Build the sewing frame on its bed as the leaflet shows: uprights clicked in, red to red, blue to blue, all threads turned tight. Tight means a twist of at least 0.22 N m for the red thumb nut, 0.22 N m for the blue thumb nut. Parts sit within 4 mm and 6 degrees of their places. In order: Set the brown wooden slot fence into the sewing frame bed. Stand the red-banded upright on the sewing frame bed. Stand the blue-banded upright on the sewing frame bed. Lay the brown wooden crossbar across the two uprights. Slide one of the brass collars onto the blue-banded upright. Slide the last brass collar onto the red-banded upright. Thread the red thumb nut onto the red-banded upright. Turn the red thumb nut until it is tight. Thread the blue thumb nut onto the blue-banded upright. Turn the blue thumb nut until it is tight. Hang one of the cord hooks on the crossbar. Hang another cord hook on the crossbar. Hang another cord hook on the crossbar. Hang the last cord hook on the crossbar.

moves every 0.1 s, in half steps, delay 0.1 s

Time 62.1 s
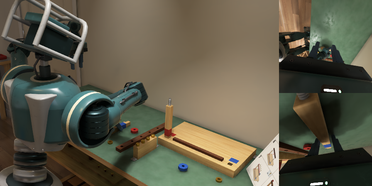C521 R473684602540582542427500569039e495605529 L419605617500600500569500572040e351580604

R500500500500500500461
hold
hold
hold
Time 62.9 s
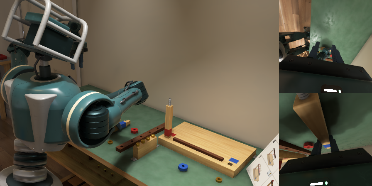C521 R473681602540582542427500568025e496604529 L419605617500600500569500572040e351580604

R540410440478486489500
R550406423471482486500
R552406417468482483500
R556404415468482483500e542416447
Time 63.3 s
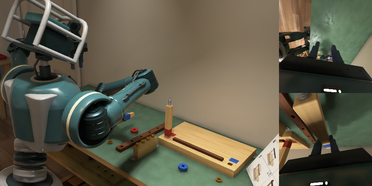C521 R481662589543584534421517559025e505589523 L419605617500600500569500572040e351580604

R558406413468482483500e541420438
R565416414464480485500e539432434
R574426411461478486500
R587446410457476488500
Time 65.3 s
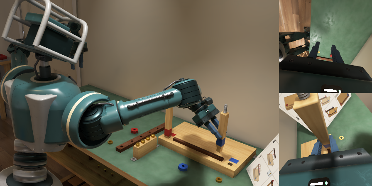C521 R589646515560563450430511429025e537582474 L419605617500600500569500572040e351581604

R547530490482496504500e502544521
R521522498492496501500e502530511
R507516500498496499500
R500508503
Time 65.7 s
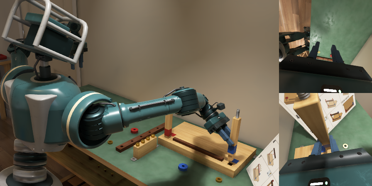C521 R598652513560558445433500426025e538591479 L419605617500600500569500572040e351581604

R500504500
hold
hold
R500506500
R501514498499502502500
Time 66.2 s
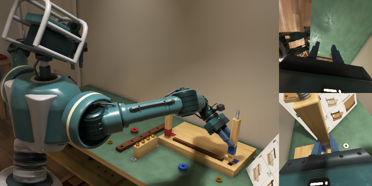C521 R598653513561558446433500426025e538592479 L419605617500600500569500572040e351581604

R501516498498500499500
R500514500
R500512500501498498500
R500512500500498500500
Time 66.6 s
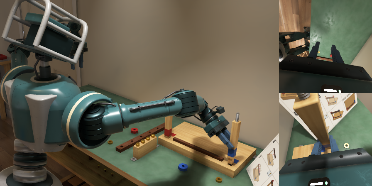C521 R598655513561557445433500426025e538594480 L419605617500600500569500572040e351581604

R500514500
R500518500
R502522501
R500526500
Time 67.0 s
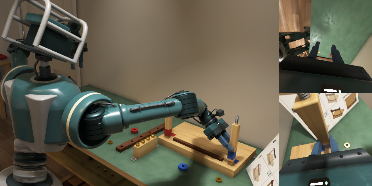C521 R598659513561558446434500425025e538595480 L419605617500600500569500572040e351581604

R500524500
R500520500
R500516500e502520497
R500522500e501524496
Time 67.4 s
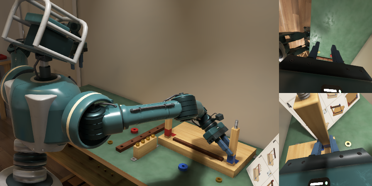C521 R598663513562557446434500425025e538599481 L418605617500600500569500572040e351580604

R503528500
R503530500
R501532498
hold
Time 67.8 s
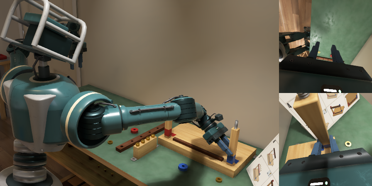C521 R598663513562556445434500425025e538600481 L418605616500600500569500572040e351581604

hold
R500514500
R500498500
R500494500
hold
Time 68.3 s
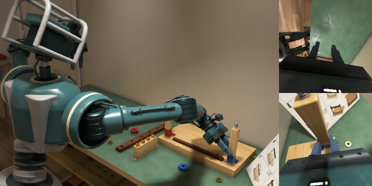C521 R598663513562557445434500425025e538600480 L419605617500600500569500572040e351581604

hold
hold
R502494501502500501520
hold
hold
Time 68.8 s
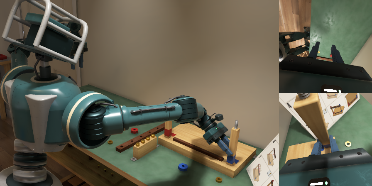C521 R599662513562557445433501425034e538599480 L419605617500600500569500572040e351580604

R498504499
R496500502
R483488512
R466474525500498503500
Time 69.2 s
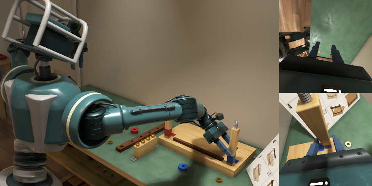C521 R598662513561557446434500425045e538599480 L419605617500600500569500572040e351581604

R437460530498490513500
R410452530495482526500
R390452523494474535500
R382456521493468542500
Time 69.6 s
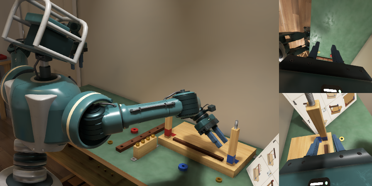C521 R583653520559564450442491419045e538591477 L419605617500600500569500572040e351581604

R382464527494466545500
R380472540494462545500
R382482554496460542500
R385492567499458542500e485470534
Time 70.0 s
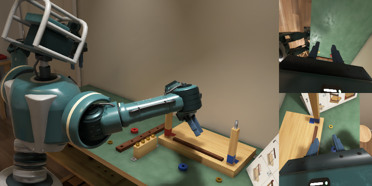C521 R561647525550577461466475409045e538586474 L419605617500600500569500572040e351581604

R388500576500454543500e482474544
R390506580502454541500e483492550
R394512585503454540500
R400520587504454538500
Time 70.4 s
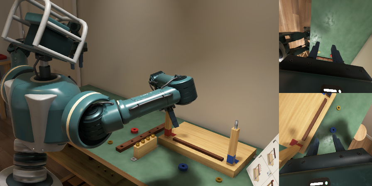C521 R535646543533591476510472405045e534583486 L419605617500600500569500572040e351580604

R412536591505454536500
R422550597508454533500
R440566597510456530500
R452576597512458527500
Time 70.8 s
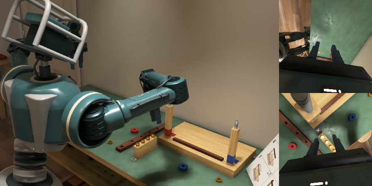C521 R519653560518598487543480412045e530588496 L419605617500600500569500572040e351580604

R464582591513462522500
R472578581511466518500
R482564554509478512500
R492548527506488505500
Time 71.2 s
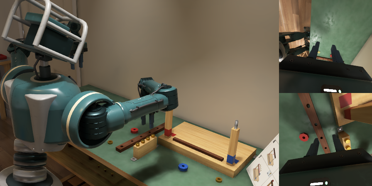C521 R510669579503600497568496427045e523601508 L419605617500600500569500572040e351580604

R500528510
hold
hold
hold
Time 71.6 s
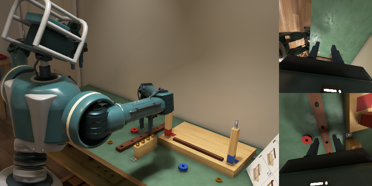C521 R509675583501600500572500431045e521605510 L419605617500600500569500572040e351580604

R500516500
R499532502499502502500
R498538503
R499534502
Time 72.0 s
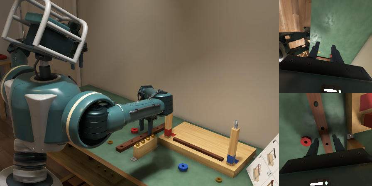C521 R509679583500600500572500430045e521607511 L419605617500600500569500572040e351580604

R499528502
R500524500
R502514501
hold
